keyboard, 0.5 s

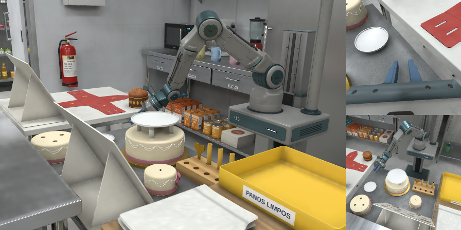R -176 497 1527, -79 61 -8, -11 -1 99, 22. Base. Camera 557, 1 29 96, 100 -2 0

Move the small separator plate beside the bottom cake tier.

B 106 0 0.0
